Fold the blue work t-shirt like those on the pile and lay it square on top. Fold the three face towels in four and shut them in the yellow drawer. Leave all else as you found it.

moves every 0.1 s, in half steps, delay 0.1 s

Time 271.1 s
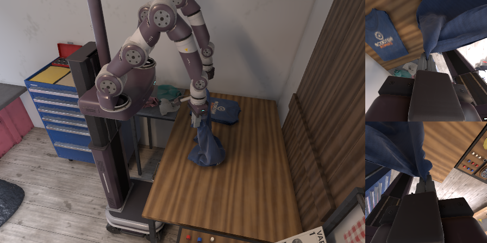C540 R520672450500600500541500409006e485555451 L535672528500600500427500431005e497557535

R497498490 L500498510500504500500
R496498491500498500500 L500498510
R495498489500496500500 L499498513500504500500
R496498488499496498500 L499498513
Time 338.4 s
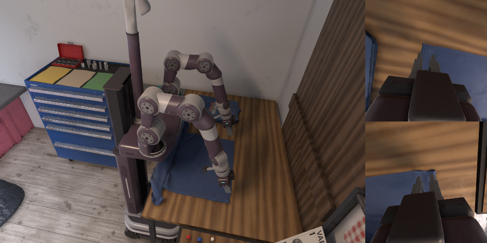C540 R565749418534594494482500402021e512634431 L585749523534594494482500402021e533633531

R503544500500502500500 L510542490
R503546500 L510546490500502500500
R504542502 L510542490
R504534502 L509534491
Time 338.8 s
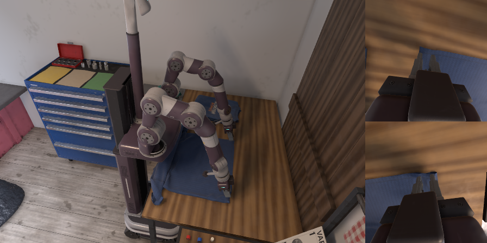C540 R566759418533594494481500402021e514643431 L588759521533594494481500402021e536642529

R501526502 L507526492
R500516500 L504516495
R500508500 L500508497
R498504501 L500502500
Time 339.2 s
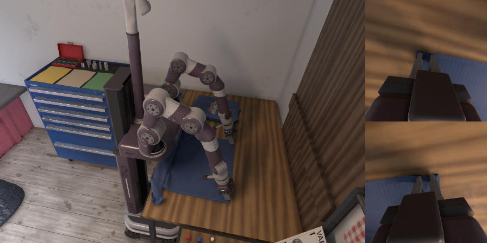C540 R567764418534594494481500402021e515649431 L590764520533594494481500402021e538649528

hold
hold
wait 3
R499500498 L497502500
R499502498 L497504500
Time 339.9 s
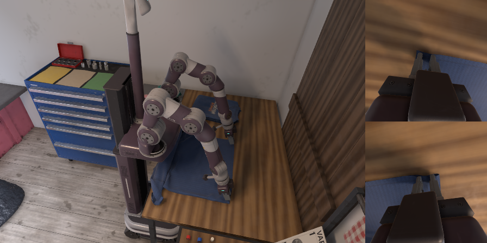C540 R567765419534594494481500402021e515650431 L590765520534594494481500402021e538649528

R498504501 L498504501
R498504501 L498504501
R498504501500500500497 L498504501
R498504501 L498506501
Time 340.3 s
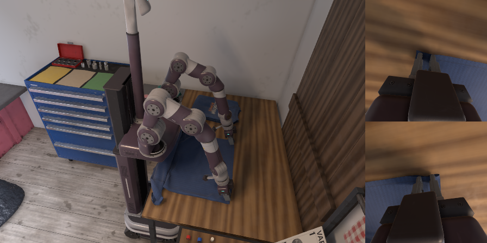C540 R567766418534594494481500402021e515651431 L590766520534594494481500402021e538650528

R498504501
R500504500 L502504499
R513504498 L512504499
R525504494 L522504496
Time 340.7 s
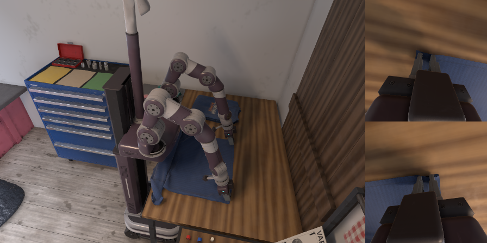C540 R567766418534594494481500402018e515651431 L590766520534594494481500402021e538651528

R530504493500500500503 L528504494
R530504493 L530504493
R532504494 L531504495
R532504494500500500497 L529504496
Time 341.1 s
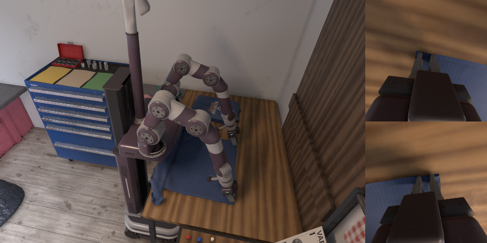C540 R573766417534594494481500402021e521651430 L595766519533594494481500402021e544650527

R531502492 L528504494
R530502493 L530504493
R532504494 L530502493
R532502494 L529504496
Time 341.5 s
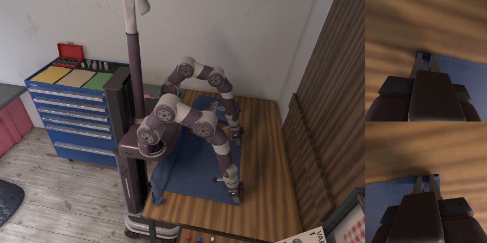C540 R579766415533594494481500402018e528651428 L602766518533594494481500402021e550650526

R530502493 L529504496
R530502493 L528502494
R532502494499500498503 L530504493
R532504494 L531504495
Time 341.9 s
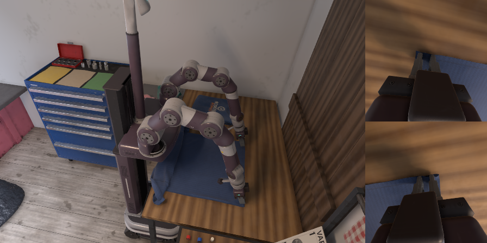C540 R586766414533594494481500402018e535651426 L608766517533594494481500402021e556650525

R531502495500502500497 L529504496
R531502495 L531502495
R532504494 L530502493
R531502492 L530504493
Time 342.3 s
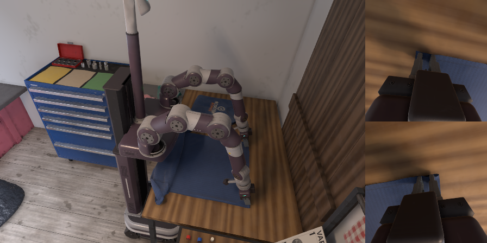C540 R593766413533594493481500402018e542651425 L614766516533594494481500402021e562650524

R530502493 L530504493
R532504494499500498500 L530504493
R532504494499500498503 L530504493
R532504494 L530504493
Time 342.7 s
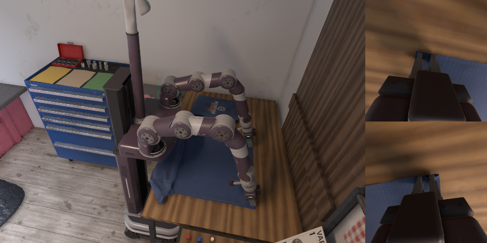C540 R599766411533594494481500402018e545653424 L620766515534594493481499402021e565652524

R531504495 L528504494
R530504493500500500497 L526504496
R530504493 L529504496
R530504493 L529504496
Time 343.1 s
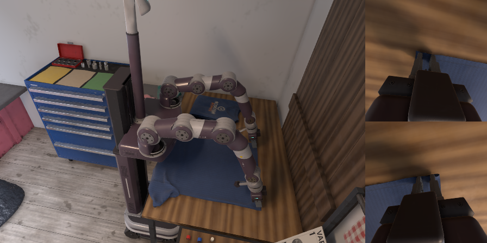C540 R606766409533594493481500402019e546656424 L626766514533594494481500402021e566656523

R530504493 L526504496
R527504493 L524504495
R516504495 L515506497
hold
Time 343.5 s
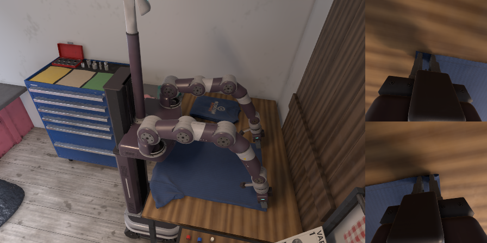C540 R613766408533594493481500402018e548661424 L632766513533594494481500402021e567660523

hold
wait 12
L498504501
L501504502
R508504497 L507506500
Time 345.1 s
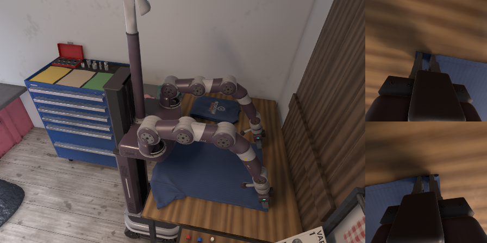C540 R613766408533594493481500402018e548662424 L633766513534594494481500402021e567661523

R515506494 L514506499
R521504492 L519504499
R521504492 L520504497
R520504490 L522506499
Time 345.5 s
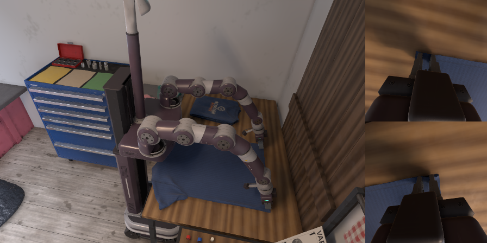C540 R617766407533594493481500402018e548665424 L636766513533594494481500402021e567664523

R519504491 L517506500
R512504493 L510506500
hold
R500506500
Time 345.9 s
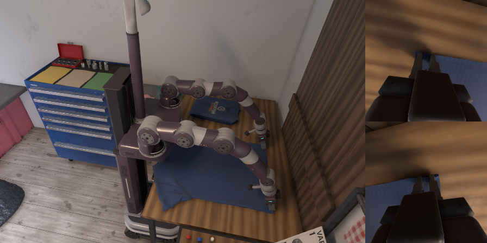C540 R620766405533594493481500402018e548669423 L640766512533594494481500402021e568667524

L500504500
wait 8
R497498500e500500497 L498498501e500500500
R497486500e500488497 L498486501e500488500
R498476501e499480498 L498476501e500478500
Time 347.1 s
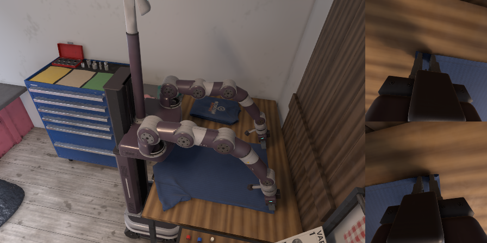C540 R620766405533594493481500402018e548669423 L640766512533594494481500402021e568667524

R497474502502500499503e500482500 L497476500e500482500
R496488501 L496488501
hold
hold
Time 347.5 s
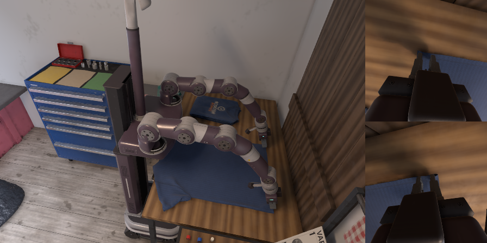C540 R620762405533594494481500402021e548665423 L640762512533594494481500402021e568663524

hold
hold
hold
hold
R494490502499500498500 L494490502
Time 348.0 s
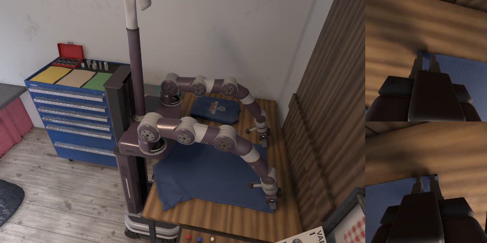C540 R621762405533594494481500402021e548665423 L640762512533594494481500402021e568663524

R488480504 L490482503500500500503
R478466506499500498500 L481468504
R471454508499500496504 L472456506
R471454511499500496500 L460452509498502501500
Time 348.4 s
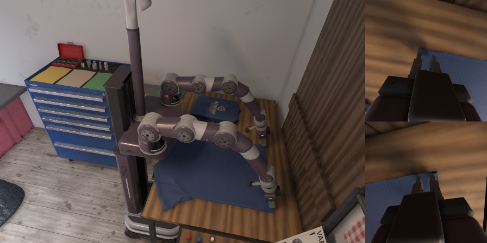C540 R618758406535594493481500402021e548658423 L638758513534594494481500402024e567657524

R477460509496502495504 L448456510500504503506
R487474509495506494500 L442468512503510508500
R498488511497510492503 L438482513505516511503
R505494516499510491500 L435486515507518512500
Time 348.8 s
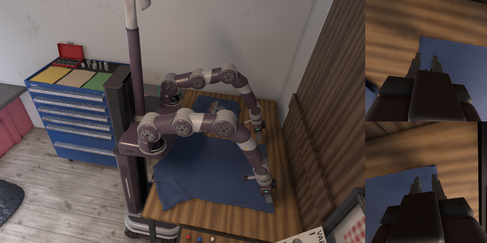C540 R614750408539592490479499402029e545646425 L628749515532595493477500403030e564643525

R508494524497510490504 L430488519505518514504
R511494532497512490500 L425488520505518514500
R515492541497512490503 L421490520507518512504
R516494545496512491500e499516540 L418492520507518512500
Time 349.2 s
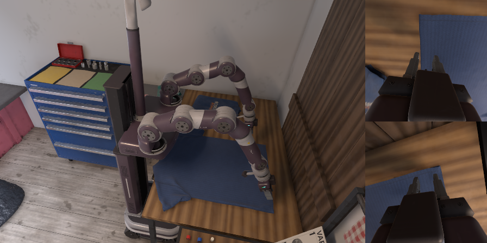C540 R616749413545588485470499404036e545646430 L613747518522597493464502407037e560634527

R518496551496512491504e496520542 L416494521506518515503e494486505
R521496556497512490500 L413496524506518515500
R523496562497512490504 L409494524507518512504
R525496568496510491500 L403494526507518512500
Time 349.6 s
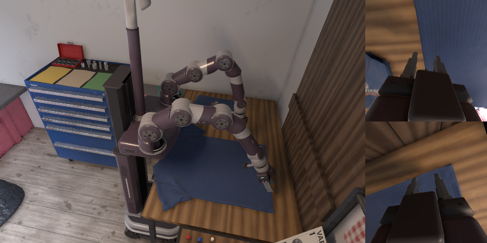C540 R621748424549584478462499408043e543650440 L595746523512599495452502413044e556627528

R527496572496510491500 L403496526505518514500
R524496564499510491500 L415498522504516512500
R520496552500508493500 L431500518504512509500
R513498535498504494500 L452500513503508508500
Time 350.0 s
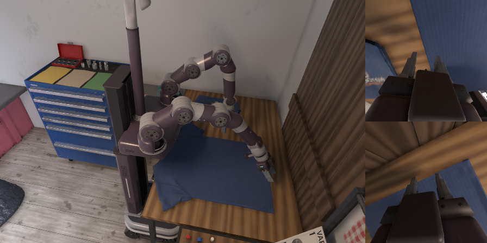C540 R627748439553580472454499411047e543656451 L575745528504600498440500420048e552621530

R508498521498502497503 L468498506502504506503
R503498510 L484498502501502502500
hold
hold
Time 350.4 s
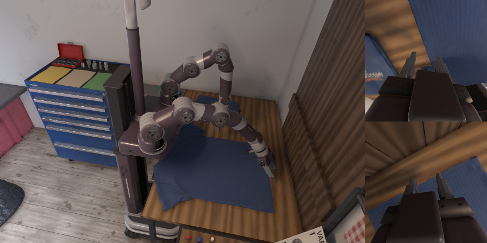C540 R629748445554579470452499412050e544659455 L568745530500600499437500422051e551620531

L497498500
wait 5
R498498497
hold
hold
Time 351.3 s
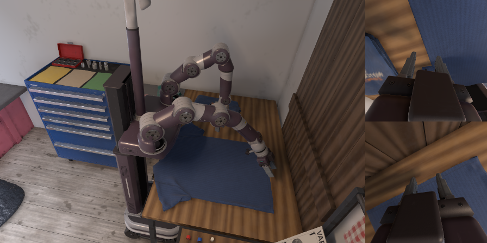C540 R629748445554579470452499412050e544659455 L568745530500600500437500422051e551620531

hold
B500499504
B498496514
B495492528
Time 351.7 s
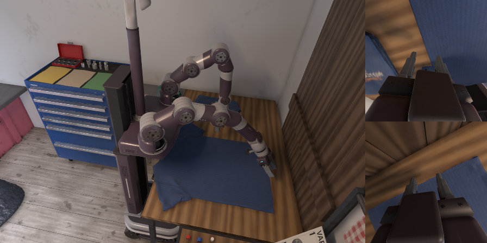C540 R630748446554579470453499412050e544659455 L567745530500600499438500422051e551620531

B493489542
B491486554
B490483562
B490481568
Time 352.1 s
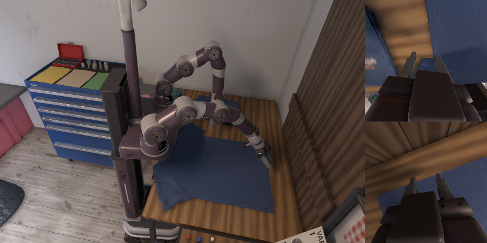C540 R630748465558579478466499406050e544659460 L556745540500600499450500414051e542620537

B490480571
B490481570
B490483564
B491485556
